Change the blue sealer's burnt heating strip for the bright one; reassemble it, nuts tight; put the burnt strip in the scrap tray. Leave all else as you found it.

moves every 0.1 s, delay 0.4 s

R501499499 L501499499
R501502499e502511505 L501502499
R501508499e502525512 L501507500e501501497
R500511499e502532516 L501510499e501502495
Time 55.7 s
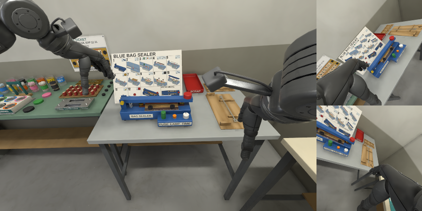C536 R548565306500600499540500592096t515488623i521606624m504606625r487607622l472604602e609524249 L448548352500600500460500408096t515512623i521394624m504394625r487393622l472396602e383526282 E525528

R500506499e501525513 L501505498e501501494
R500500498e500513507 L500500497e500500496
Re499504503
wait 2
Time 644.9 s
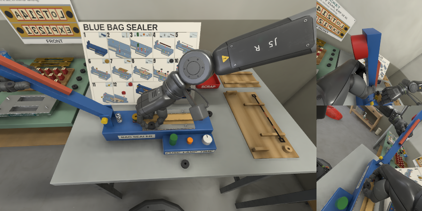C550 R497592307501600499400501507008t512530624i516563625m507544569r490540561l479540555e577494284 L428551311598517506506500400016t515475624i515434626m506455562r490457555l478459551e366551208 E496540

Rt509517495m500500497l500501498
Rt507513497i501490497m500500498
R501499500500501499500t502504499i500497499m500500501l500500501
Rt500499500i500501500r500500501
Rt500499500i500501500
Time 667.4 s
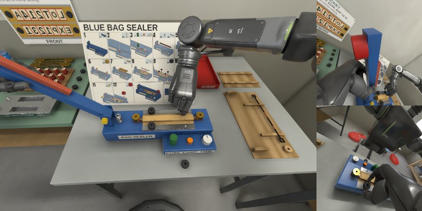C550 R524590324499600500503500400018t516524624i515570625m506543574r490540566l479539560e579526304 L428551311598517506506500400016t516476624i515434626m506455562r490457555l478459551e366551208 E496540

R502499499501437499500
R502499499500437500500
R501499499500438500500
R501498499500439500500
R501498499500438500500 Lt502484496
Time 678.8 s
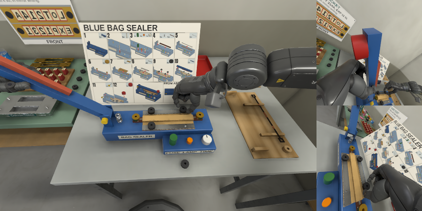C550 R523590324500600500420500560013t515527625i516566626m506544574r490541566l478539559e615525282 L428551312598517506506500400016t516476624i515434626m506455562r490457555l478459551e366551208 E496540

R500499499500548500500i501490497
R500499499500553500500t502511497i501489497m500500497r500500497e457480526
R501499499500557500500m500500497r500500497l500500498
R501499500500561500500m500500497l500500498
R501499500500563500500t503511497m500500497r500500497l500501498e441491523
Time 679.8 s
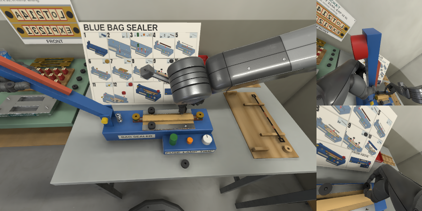C550 R524590324500600500555500583009t514530624i516563625m506544568r490540560l479540554e586518299 L428551311598517506506500400016t515476624i515434626m506455562r490457555l478459551e366551208 E496540

R501500500500564501500m500501498r499501499
R501500500499563501500
R501499500500563501500
R501500499500563501500
R501500499500563501500
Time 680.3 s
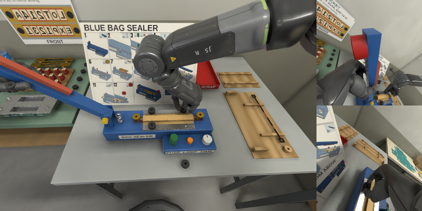C550 R524590324501600501597500475008t514530624i516563625m506544564r490542557l478541552e565515303 L428551312598517506506500400016t515476624i515434626m506455562r490457555l478459551e367551208 E496540

R501499500500564502500e532501494
R502499500500564502500
R501499500500564501500e549504486
R501499500500564501500
R501499500500564502500e554504476
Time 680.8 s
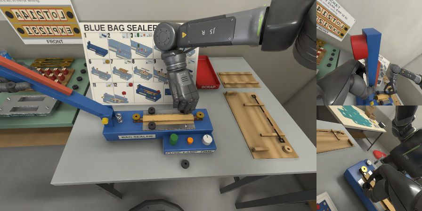C550 R524591324501600500531500405009t514530624i516563625m506545563r490542557l478541551e571520304 L428551311598517506506500400016t515476624i515434626m506455562r490457555l478459551e367551208 E496540

R501499500501563502500e551499470
R501499500501563502500
R501499500501563501500
R501498500501554502500
R501498499501531502500
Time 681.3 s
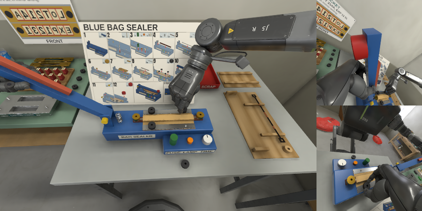C550 R524591324502600499420501440009t514530624i516563625m506545563r490542557l478541551e599520293 L428551311598517506506500400016t515476624i515434626m506455562r490457555l478459551e366551208 E496540

R501498500
hold
hold
hold
hold
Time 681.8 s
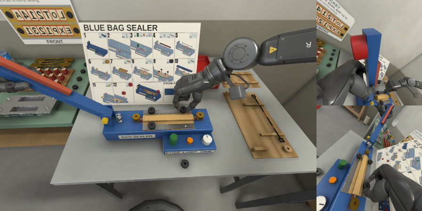C550 R524590324501600499402501518009t514530624i516563625m506545563r490542557l478541551e604508282 L428551311598517506506500400016t515476624i515434626m506455562r490457555l478459551e366551208 E496540

hold
hold
R501499499t502508498i501492498r500501499
Rt500503499i500497499
Rt500499500i500501500r500499500
Rt500499500i500501500r500499500
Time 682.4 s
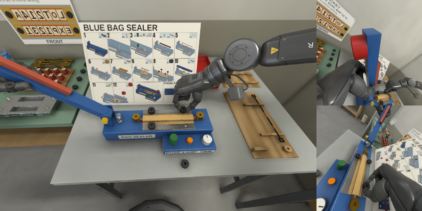C550 R524590324501600500402501518009t515530624i516563625m506545563r490542557l478541551e604508281 L428551311598517506506500400016t515476624i515434626m506455562r490457555l478459551e366551208 E496540

Rt500498500i500502500
Rt500498500i500502500
Rt500495500i500505500m500500502r500500502l500499501
Rt500496500m500501504r500499504l500499504
Rm500498507r500499503l500499503
Rm500498508r500499506l501499506
R501498499500497500500m500498505l501499504e504507502
R501499499500480500500m500499503r500500504l501499504e509526512
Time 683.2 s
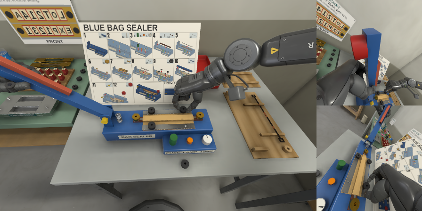C550 R524590324500600500402500518016t515525624i515568626m506545564r490542557l478541552e604508281 L428551311598517506506500400016t515476624i515434626m506455562r490457555l478459551e366551208 E496540

R501499499500462500500m500500502r500500502
R502500500500450500500r500500502
R501499500500443500500
R500499499500439500500m500501501
R500499499500438500500
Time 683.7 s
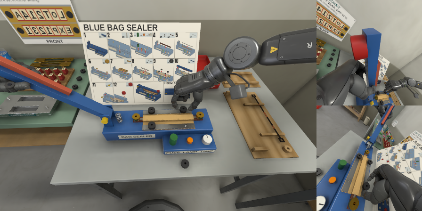C550 R524590324501600500400501500018t515524624i516570626m506543572r490540564l479539559e606516286 L428551311598517506506500400016t515476624i515434626m506455562r490457555l478459551e366551208 E496540

R501499498500436500500e451509528
R501499499500437499500e450499520
R501499499500437499500
R501500499500438499500e457497511
R501500499500438499500e464491505
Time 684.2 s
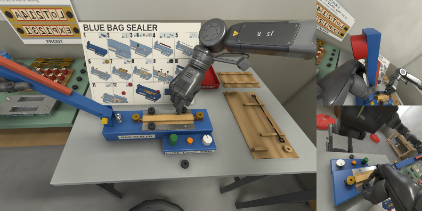C550 R524590324500600500450500414018t515524624i516570626m506543574r490540566l479539559e589527301 L428551311598517506506500400016t515476624i515434626m506455562r490457555l478459551e366551208 E496540

R501499499501437499500e466478498
R501499499501437499500e476476494
R502498499501438499500i499500500
R502499499500438500500
R501499499500437500500
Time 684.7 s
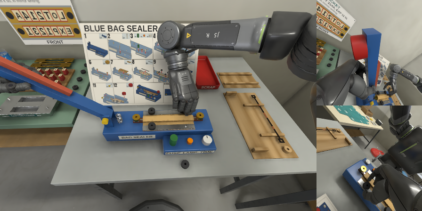C550 R524590324499600499557500418018t515524624i516570626m506544574r490540566l479539559e569522305 L428551311598517506506500400016t515476624i515434626m506455562r490457555l478459551e366551208 E496540

R501499499500438500500
R501499499501439500500
R501499499501438500500
R501498499500438500500
R501499499500438500500e550504482
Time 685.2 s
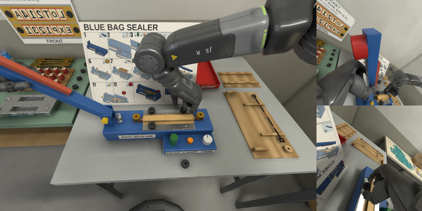C550 R524590324500600500600500505018t515524624i515570625m506544574r490540566l479539559e569516303 L428551311598517506506500400016t515476624i515434626m506455562r490457555l478459551e367551208 E496540

R501499499500438500500
R501499499500440500500e557514474
R501499499500445501500
R501498499501449501500
R501499500501455501500
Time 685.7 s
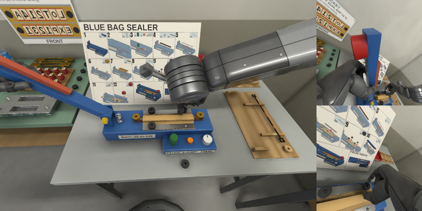C550 R524590324500600499529500596018t515524624i515570625m506544574r490540566l479539559e595517294 L428551311598517506506500400016t515476624i515434626m506455562r490457555l478459551e366551208 E496540

R502499501500460501500e520511485
R502499501500463501500
R501498501500475501500
hold
R501499499500498500500
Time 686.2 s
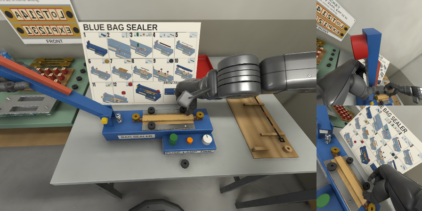C550 R523590323501600500447500584018t515524624i515570625m506544574r490540566l479539559e612524285 L428551311598517506506500400016t515476624i515434626m506455562r490457555l478459551e366551208 E496540

hold
hold
R501500499t500501500i500498500
R501501499t500505500i500494500
hold
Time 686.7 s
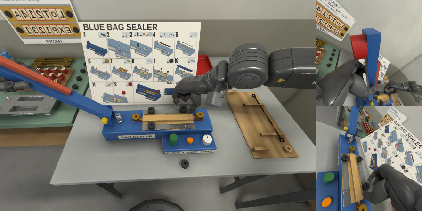C550 R524590324500600500420500560018t515524624i515570625m506544574r490540566l479539559e616527282 L428551311598517506506500400016t515476624i515434626m506455562r490457555l478459551e366551208 E496540

R501499499500502500500t500504500i500494500
R501499499500515500500t500504500i500495500
R501499499500529500500i501496499
R501499499500537500500t501507498i501492497m500500498r500500498l500501498
R500499499500543500500t502510497i502489496m500500497r500500497l501500497
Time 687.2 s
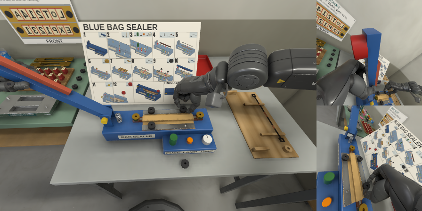C550 R524590324500600500420500560012t515527624i515565626m506544574r490540566l479539559e616527282 L428551311598517506506500400016t515476624i515434626m506455562r490457555l478459551e366551208 E496540

R500499499500548500500t502507498i501492498m500500497l501500497
R500499499500553500500t502506498i501494498m500500497r500500497l501500497
R501499499500557500500t503507498i501493498m500500497r500500497
R501499499500559500500t503509498i501492498m500500497l500500498e443485525
R500499499500559500500t503510498i501491498m500500497r500500497l500500498
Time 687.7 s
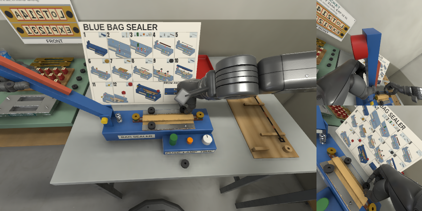C550 R524590324500600500475501597009t514529624i516563625m506544571r490540563l479539557e607521288 L428551311598517506506500400016t515476624i515434626m506455562r490457555l478459551e366551208 E496540

R500499500500560500500m500500497l500500498e448495518
R501500499499560500500t503510498m500500497r500501497l500501498e452495512
R501500499499560500500t503506499i500494499m500500497r500501499e455489505
R501500499499560500500m500500499r500502500l500501500e465495504
R501500499499560500500
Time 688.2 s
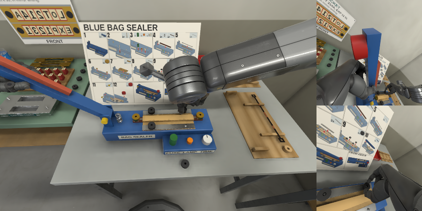C550 R524590324500600501570500571008t514530624i516562625m506544567r490540559l479540553e581516300 L428551311598517506506500400016t515476624i515434626m506455562r490457555l478459551e366551208 E496540

R501501499499560501500i501493498m500500502l500500501e485510507
R501500499499559501500
R501500499499560501500
R501501500499559501500
R501501500500560501500
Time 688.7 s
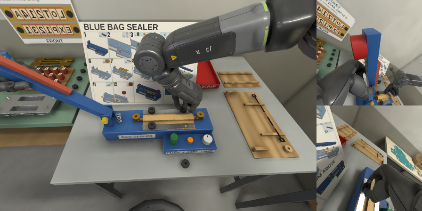C550 R524590324501600501599499484008t514530624i515563626m507544565r490542558l478541553e567514302 L428551311598517506506500400016t515476624i515434626m506455562r490457555l478459551e367551208 E496540

R501500500500560501500
R501500500500561501500
R501500500500560502500
R501500500500559502500t504506499m500500501r500500501l501500501
R501500500500560502500
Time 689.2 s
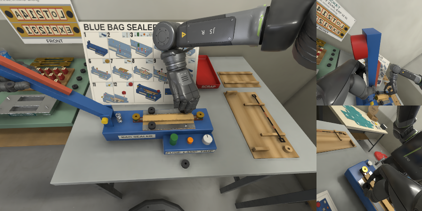C550 R524590324501600501525500403008t514530624i515563626m507544566r490542559l478540553e573520304 L428551311598517506506500400016t515476624i515434626m506455562r490457555l478459551e367551208 E496540

R501500501500561501500e550501476
R501500501501561501500e551503472
R500500501501560502500
R499499503501546503500
R499499504501523503500t500505498i500492497m500500499r499500499l500500499
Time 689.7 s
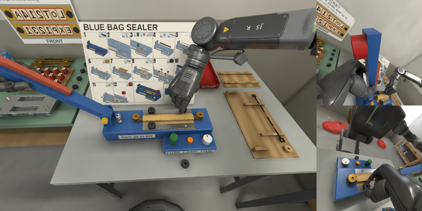C550 R524590323502600500428501430008t514530624i516563626m507544567r490542560l479540554e594520296 L428551311598517506506500400016t515476624i515434626m506455562r490457555l478459551e366551208 E496540

Rm500500498r499500498
Rt499502500i500496499m500500499r500500499
Rt498502500
R502500503t498503499m500500501r500500501l500500501
hold
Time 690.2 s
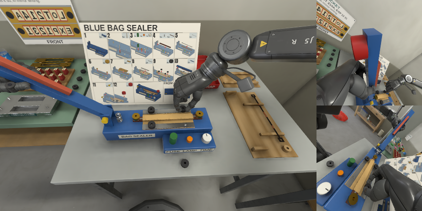C550 R523590323500600499401500485003t518533623i516559624m507544566r490542559l479540553e606517287 L428551312598517506506500400016t515476624i515434626m506455562r490457555l478459551e366551209 E496540

Rt498502499i500497499
Rt499501500i500499500e503504500
Rt500499501i500501500m500500499r500500499l500500499
R502499502t500499500e502505501
Rt500498500i500502500e502503500
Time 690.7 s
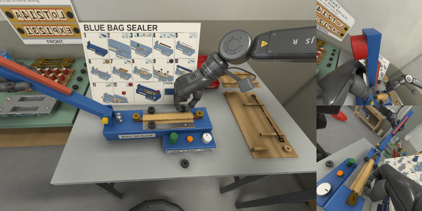C550 R524590323500600499401500485003t518534623i516559625m507544566r490542559l478540554e606517287 L428551311598517506506500400016t515476624i515434626m506455562r490457555l478459551e366551209 E496540

Rt500497500i500502500
Rt500495500i499504500
Rt499493500i499508500m500500502r500499503l500500502
Rt498494500i499508500r500498503
Rt498496501i500505501m500498504r500498504l501498503
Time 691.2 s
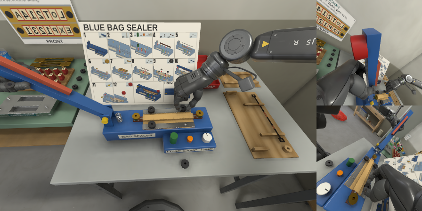C550 R524590324500600499401500485006t518532624i516562625m507544566r490542559l478540553e607518287 L428551311598517506506500400016t515476624i515434626m506455562r490457555l478459551e366551208 E496540

Rm500498504r500499503l501498503
R501499499501484499500i500499500m499500506l501499504e495513511
R501500500501461499500r500500502
R501500500500461500500m500501502r500500502
R500499500499480501500m500501501
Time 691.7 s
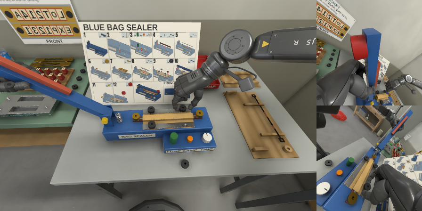C550 R524590324500600500401500486017t516524624i515571625m507543569r490540562l478539556e607518287 L428551311598517506506500400016t515476624i515434626m506455562r490457555l478459551e366551208 E496540

Rr500501501
hold
R502499498500500500500
hold
hold
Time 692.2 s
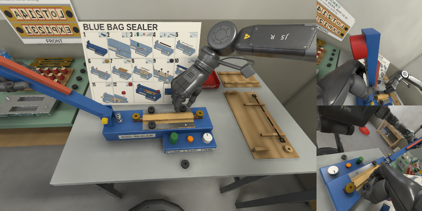C550 R524590324500600500416500445018t516524625i515570625m506543574r490540565l479539559e601525294 L428551311598517506506500400016t515476624i515434626m506455562r490457555l478459551e366551208 E496540

hold
hold
hold
hold
hold
hold
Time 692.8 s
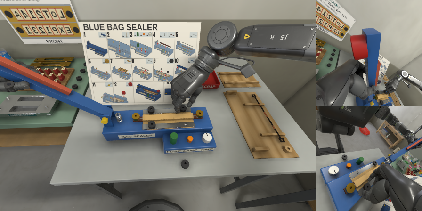C550 R524590324500600500416500445018t516524625i515570625m506543574r490540566l479539559e601525294 L428551311598517506506500400016t515476624i515434626m506455562r490457555l478459551e366551208 E496540

hold
R500501501500499500500
R500503503501498500500
R500503502501498500500
R501502501
hold
R501500499500500500500
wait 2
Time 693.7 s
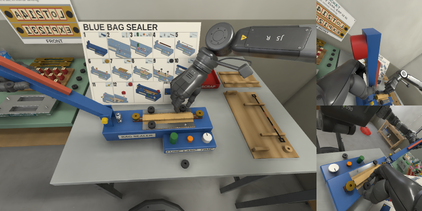C550 R523591325500600500418500443018t516524625i515570625m506543574r490540566l479539559e600526295 L428551311598517506506500400016t515476624i515434626m506455562r490457555l478459551e366551208 E496540

Rt499506500i500496500
hold
Rt500506500i500496500
R501499499500504500500t500505500i500495500
R501499499500524500500t500500499
R501498499500542500500t500502499i500499500
R501498498500533501500t501509498i501494498m500500499r500500499
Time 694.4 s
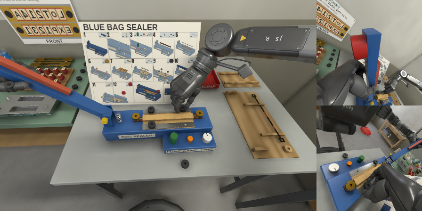C550 R523592325500600500418500443012t515528625i515567625m506543574r490540566l479539559e600526295 L428551311598517506506500400016t515476624i515434626m506455562r490457555l478459551e366551208 E496540

R501498498500514501500t502515496i502487496m500500497r500500497l500500498
Rt503519494i503483494l501500497
Ri502484495m500500497r500500497
Ri502484495m500500497r500500497l501501497 Lt504485497i502515496
Rm500500497
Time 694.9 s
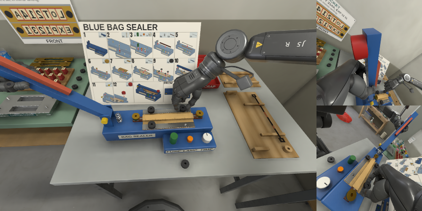C550 R523592325500600500402500482009t514530624i515565625m506544573r490540565l479539559e607522289 L428551311598517506506500400016t515476624i515434626m506455562r490457555l478459551e366551208 E496540

Rm500500497r500500497l500500498
R500499499500504500500t504517495m500500497r500500497l500500498e499494498
R500499499501523500500e500479488
R500499499501541500500m500500497r500501498l500501498
R501498499501534501500
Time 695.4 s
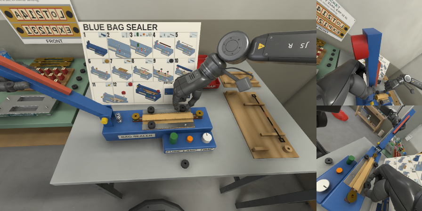C550 R523592325500600500401500483008t514531624i516564625m506544568r490540561l479540555e607522288 L428551311598517506506500400016t516476624i515434626m506455562r490457555l478459551e366551208 E496540

R501498500500515501500t507518495m500501497r500501498
Rt510518495r499501499l500501499
hold
hold
Rt508515496i501488496r500501499
